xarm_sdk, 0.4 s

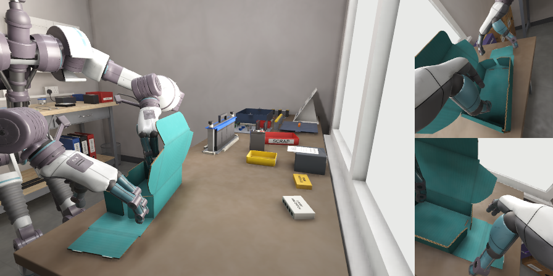R 726 -107 62, -11 29 -95, 94 33 0, 119, tips 21 -24 145, 30 142 145, 6 142 147. L 641 96 104, -1 1 -100, -81 58 2, 24, tips 21 -28 153, 22 -91 155, 8 -54 92. Base. Camera 1187 -389 364, -53 81 -26, 83 55 0
right.set_servo_cartesian([726.0, -106.9, 62.5, -179.8, -17.9, 109.4])
right.set_gripper_position(850)
right.move_thumb(21.3, -23.9, 145.3)
right.move_index(29.8, 141.7, 145.2)
right.move_middle(5.8, 142.3, 146.7)
left.set_servo_cartesian([640.6, 96.0, 103.6, 179.1, -0.2, -125.7])
left.set_gripper_position(173)
left.move_thumb(21.4, -28.0, 153.2)
left.move_index(21.9, -90.9, 154.7)
left.move_middle(8.4, -54.4, 92.4)
base.move(0.0, 0.0, 0.0)

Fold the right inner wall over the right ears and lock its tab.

right.set_servo_cartesian([726.4, -106.5, 61.7, -179.9, -18.0, 109.5])
right.move_thumb(21.3, -26.7, 144.2)
right.move_index(29.8, 142.9, 145.2)
right.move_middle(5.9, 143.8, 146.4)
left.set_servo_cartesian([641.8, 84.7, 27.6, 179.5, 0.0, -122.7])
left.set_gripper_position(164)
left.move_thumb(20.9, -28.1, 153.2)
left.move_index(21.8, -88.2, 154.7)
left.move_middle(8.4, -54.6, 92.2)
base.move(0.0, -0.1, 0.0)
